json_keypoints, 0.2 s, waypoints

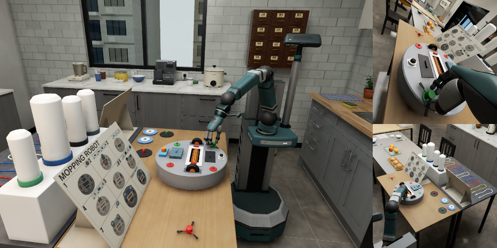R 487 -410 963, 1 4 -100, 67 -75 -2, 24, tips 16 27 124, 21 68 126, 4 63 124. Base. Camera 1576 -532 1495, -93 -2 -37, -3 100 2
{"arm": {"points": [485.5, -414.5, 1082.5, 472.4, -393.4, 963.0, 501.6, -426.2, 962.1], "thumb": [15.7, 26.6, 123.8], "index": [21.4, 67.7, 125.6], "middle": [3.9, 63.2, 123.8]}, "base": [0.0, 0.0, 0.000]}

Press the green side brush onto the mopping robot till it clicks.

{"arm": {"points": [486.4, -414.9, 1088.9, 469.5, -389.4, 969.6, 506.4, -430.8, 968.4], "thumb": [15.2, 21.7, 123.8], "index": [23.5, 71.6, 125.2], "middle": [6.4, 76.5, 124.8]}}
